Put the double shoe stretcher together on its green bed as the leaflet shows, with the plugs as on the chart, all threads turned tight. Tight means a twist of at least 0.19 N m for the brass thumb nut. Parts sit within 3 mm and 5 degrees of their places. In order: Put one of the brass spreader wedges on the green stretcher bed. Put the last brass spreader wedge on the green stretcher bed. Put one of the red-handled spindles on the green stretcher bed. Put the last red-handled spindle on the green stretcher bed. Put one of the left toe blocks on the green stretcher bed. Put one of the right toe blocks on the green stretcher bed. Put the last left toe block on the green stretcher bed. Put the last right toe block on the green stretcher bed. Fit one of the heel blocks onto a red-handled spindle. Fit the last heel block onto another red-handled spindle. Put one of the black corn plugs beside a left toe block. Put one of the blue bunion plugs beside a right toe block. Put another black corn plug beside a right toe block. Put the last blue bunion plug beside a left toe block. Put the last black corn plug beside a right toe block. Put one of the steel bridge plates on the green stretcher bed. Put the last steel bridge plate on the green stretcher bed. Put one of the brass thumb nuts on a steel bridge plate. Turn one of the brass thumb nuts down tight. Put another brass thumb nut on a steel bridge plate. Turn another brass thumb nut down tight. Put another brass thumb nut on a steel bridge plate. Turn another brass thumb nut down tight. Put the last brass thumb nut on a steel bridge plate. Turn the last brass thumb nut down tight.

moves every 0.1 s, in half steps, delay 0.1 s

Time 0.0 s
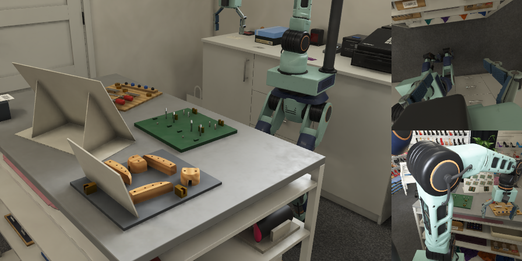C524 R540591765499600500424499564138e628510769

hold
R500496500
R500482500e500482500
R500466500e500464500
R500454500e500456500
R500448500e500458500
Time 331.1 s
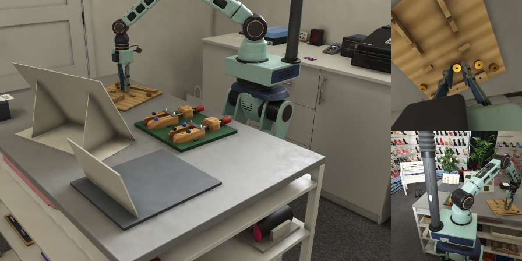C524 R416649724499600500430500571024e488528720

hold
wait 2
R500488500
R501476498
R510462488500498500500
R520454473501494498500
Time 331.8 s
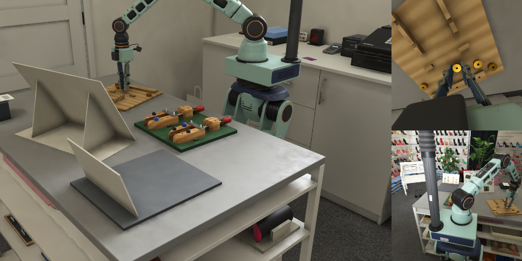C524 R416647724499600500430499571023e489526720

R535460449501478498500
R551474426501462498500
R562484409500456500500
R565488407500456500500
R567492405501456498500
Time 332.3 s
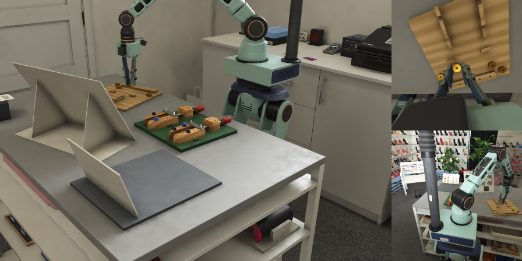C524 R425638711499600500417499556023e498515714

R568492403499456497500
R567492400499456497500
R567492405500456500500
R568492403500456500500
R564492405499458497500
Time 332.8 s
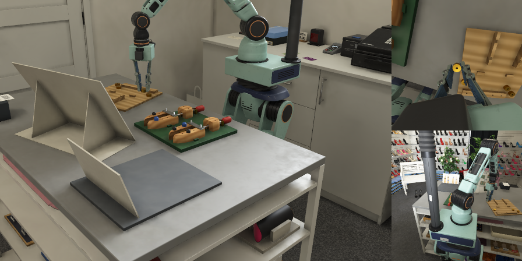C524 R445635682499600500401499513023e508507706

R565492404499456497500
R567494405499458497500
R568492403498458499500
R565492404498458499500
R564492405500456500500
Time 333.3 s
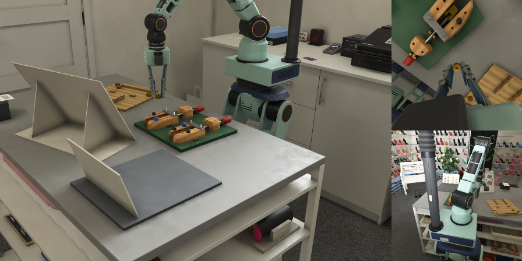C524 R463633655500600500404500472023e514504697

R565492404500456500500
R565492404498456499500
R565492404498458499500
R565492404498458499500
R565492404498456499500
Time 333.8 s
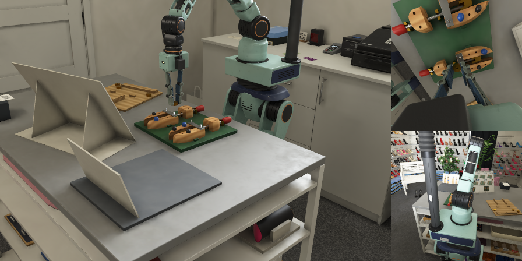C524 R481631629500600500423500436023e518506687

R563492407498458499500
R561494411498460499500
R553496422497462501500
R544500436497464501500
R535508449498474499500
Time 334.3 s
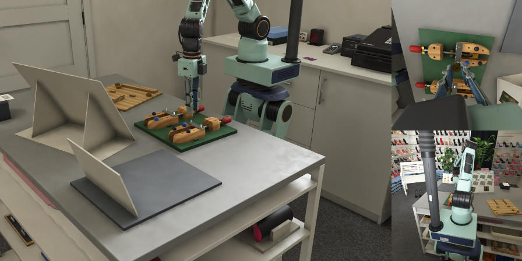C524 R497629606501600500451500413023e519511675

R524516463
R513518480500498500500
R504514493
R500508500
R499504502
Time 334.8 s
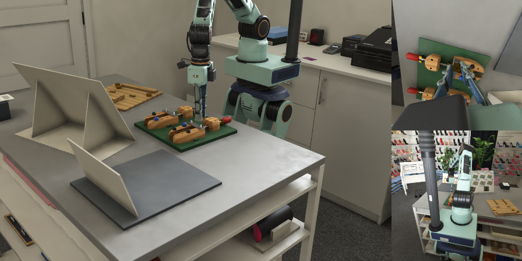C524 R504633595501600500465500406023e520516668

hold
hold
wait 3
R500502500
R501506498
R501510498
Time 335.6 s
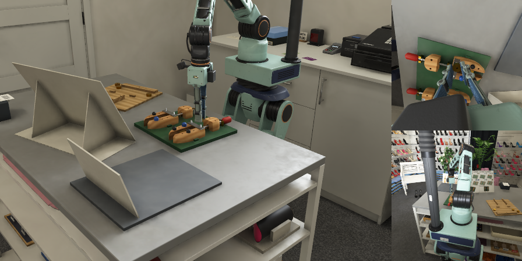C524 R504633595501600500465500406023e519516668

R501510498
R500510500
R500510500
R500510500
R500510500
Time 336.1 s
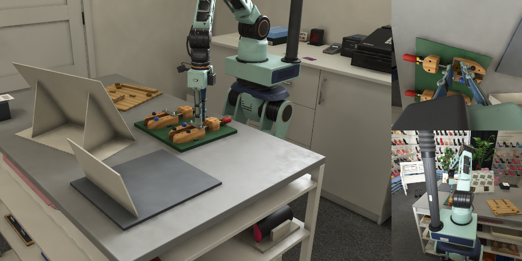C524 R504636595501600500465500406023e519517667

R500512500
R500516500
R503516499500500500490
R501500498
hold
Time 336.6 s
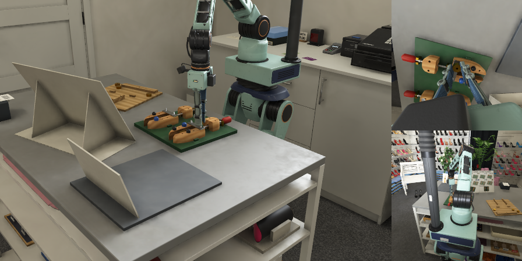C524 R504637595500600500465500406023e519518667

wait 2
R500502500
hold
R502502501
R502504501
R500506500
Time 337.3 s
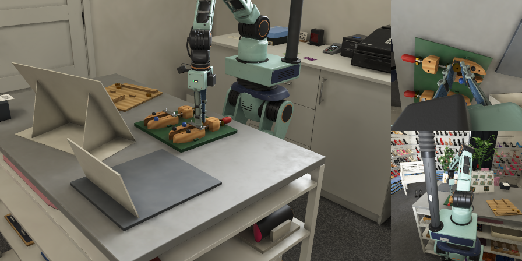C524 R504637595500600500465500406023e519517667

R498504499
R498502499
R498504499
R498506499
R498508499
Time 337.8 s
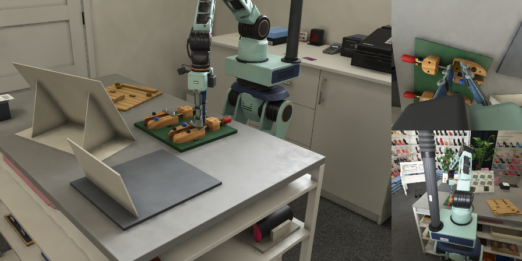C524 R504638595501600500465500406023e519518666

hold
hold
R497506501
R498506499
R498508499
hold
R500508500
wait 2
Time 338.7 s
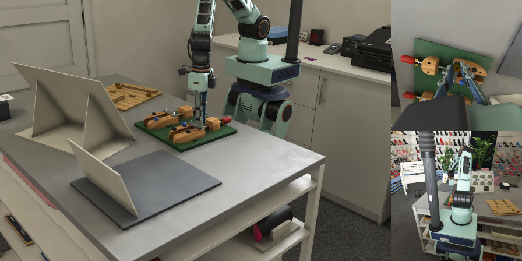C524 R505638595500600500465500406023e519518666

R500506500
R499506497
R498506499
R497508501
hold
R499506502
hold
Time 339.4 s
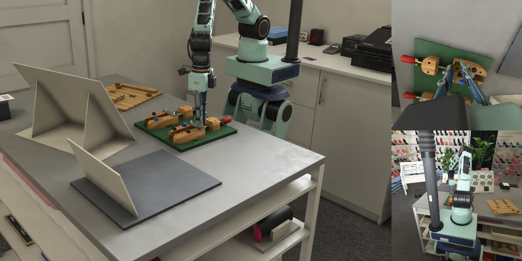C524 R505638595500600500465500406023e519518666

R501508503
R502508501
hold
R503506499
R501506498
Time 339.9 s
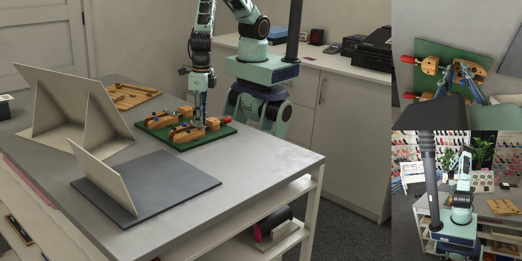C524 R505638595500600500465500406023e519518666

R502508497
hold
R501508496
R499506494
R498506496
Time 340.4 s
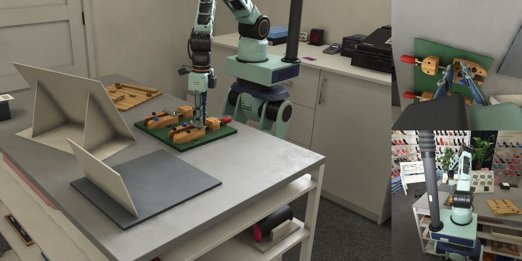C524 R505638595500600500465500406023e519518666

R496508495
hold
R495506497
R494506498
R493508500
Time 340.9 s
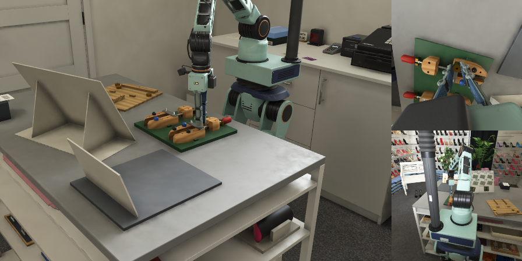C524 R505638595501600500465501406023e519519666

hold
R493506503
R495506504
R495508504
R496508507
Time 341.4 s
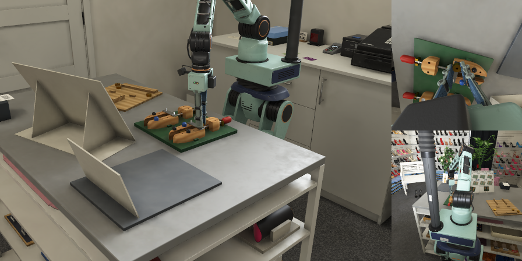C524 R505638595501600499465500406023e519518666

R498508506
hold
R500506507
R501508506
R504508505
hold
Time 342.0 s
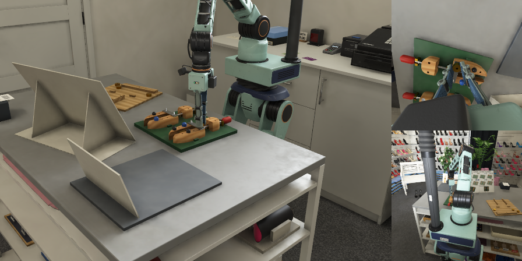C524 R505638595500600499465499406023e519518667

R505508503
R507508500
hold
R506508499
R505508496
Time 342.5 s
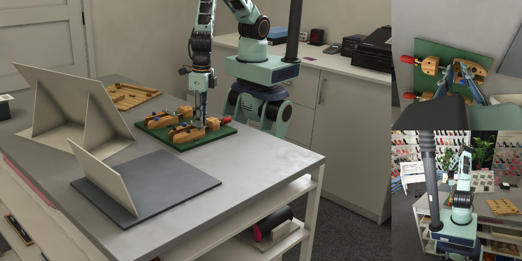C524 R505638595499600500465499406023e519518666

R506508494
R507508493
R503508492
hold
R502506489
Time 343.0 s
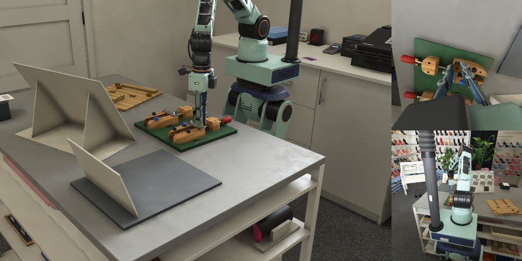C524 R505638595500600501465501406023e519519665

R500506488
R498508489
R497506491
R497506493
R498506496
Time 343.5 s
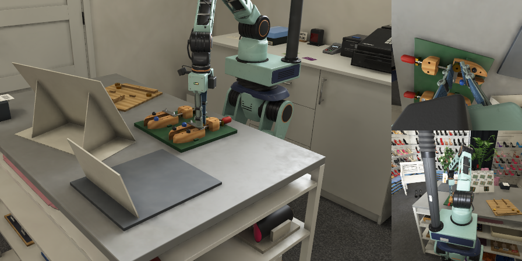C524 R505638595500600501465501406023e519519665

R498506499
R499506502
R501506503
R501508506
hold
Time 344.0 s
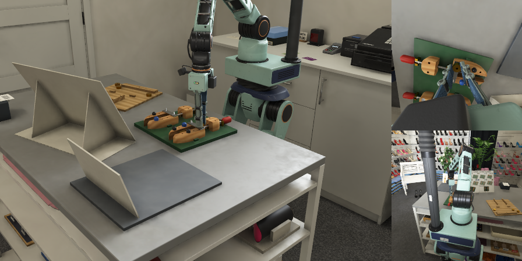C524 R505638595500600499465499406023e519518666

R502506504
R499508504
R500508507
hold
R499508509
R500508512
hold
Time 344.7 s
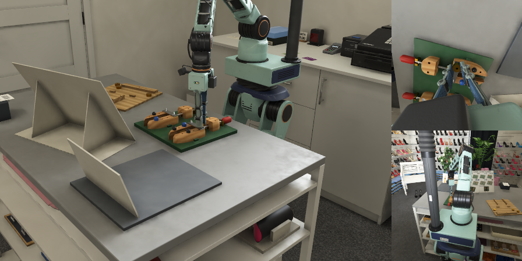C524 R505638595500600499465499406023e519517667

R500508514
R501508517
R501508520
R500500500500500500500
hold
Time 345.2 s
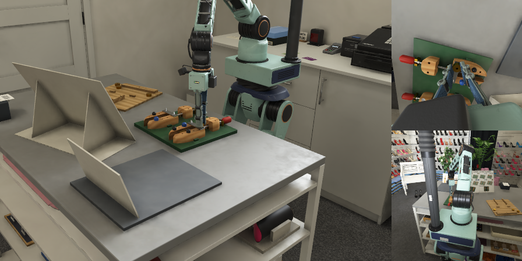C524 R505638595500600497465497406023e519517668

hold
R499500502
hold
R499500502500516500500
R499500502501556498500
